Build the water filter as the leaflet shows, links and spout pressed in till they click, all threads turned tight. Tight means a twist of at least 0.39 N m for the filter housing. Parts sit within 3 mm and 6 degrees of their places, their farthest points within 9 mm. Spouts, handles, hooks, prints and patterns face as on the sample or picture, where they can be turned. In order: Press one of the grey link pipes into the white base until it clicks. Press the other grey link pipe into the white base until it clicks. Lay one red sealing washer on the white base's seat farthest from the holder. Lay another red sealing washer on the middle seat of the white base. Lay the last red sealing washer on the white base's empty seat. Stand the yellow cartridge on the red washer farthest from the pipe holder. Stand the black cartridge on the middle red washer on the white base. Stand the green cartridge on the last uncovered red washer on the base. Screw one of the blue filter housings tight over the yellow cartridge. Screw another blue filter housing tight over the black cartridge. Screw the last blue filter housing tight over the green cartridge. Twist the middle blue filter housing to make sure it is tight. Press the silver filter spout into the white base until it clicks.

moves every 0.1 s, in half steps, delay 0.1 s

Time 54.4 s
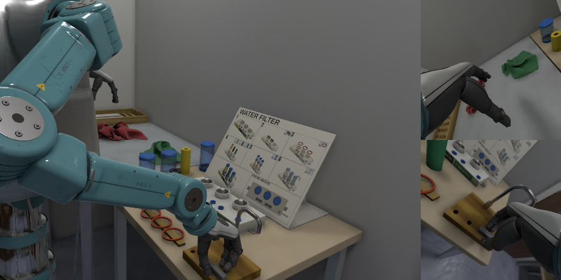C516 R512611395500600500581500558027t515526625i521568625m504568626e443530339 L401558560500600500445500416096t515512623i521394624m504394625e314511542

hold
R500498500
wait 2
Rt500506500i500495500m500494500
hold
Ri500495500m500494500
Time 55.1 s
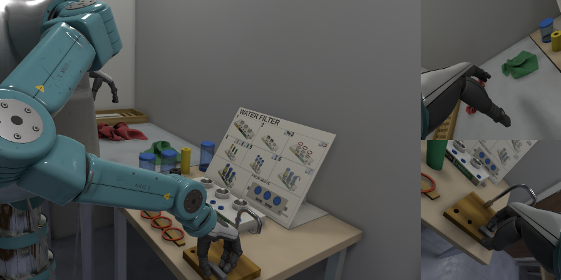C516 R512611394500600500581500558025t515527625i521567625m504567626e442531340 L401558560500600500445500416096t515512623i521394624m504394625e314511542

Rt500505500i500495500m500494500
Rt500505500i500495500m500494500
Rt500505500i500495500m500494500
Rt500500499i500494500m500499499
Rt501510497i500495498m500496498
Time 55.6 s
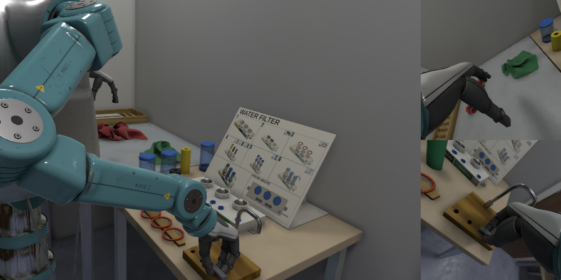C516 R512611395500600500581500558011t515533625i521560626m504559627e442531340 L401558560500600500445500416096t515512623i521394624m504394625e314511542

Rt502519493i500490495m500493496
Rt503526490i499486494m500491496
Ri499486494
Rt502523491m500491496
hold
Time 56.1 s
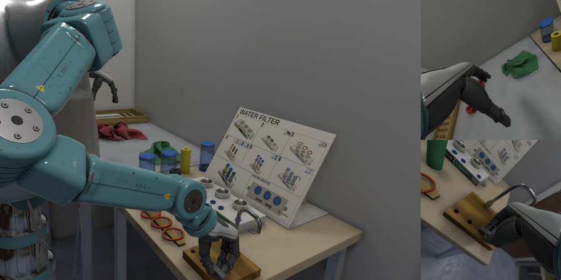C516 R512611394500600500581500558008t515535624i521559625m504559626e442531340 L401558560500600500445500416096t515512623i521394624m504394625e314511542

hold
R500480500e490498500
R500462500e483496501
R498452504e476498501
R496450511e472508506
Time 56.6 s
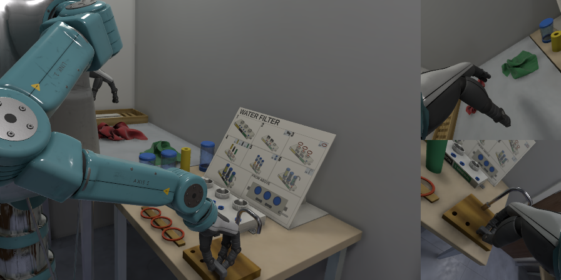C516 R512607394500600500581500558008t515535624i521558625m504559626e440530339 L402558560500600500445500416096t515512623i521394624m504394625e314511542

R489450538e464540525
R479454569e463572548
R476466594e484584558
R480480606e511578557
R486488611e532574561
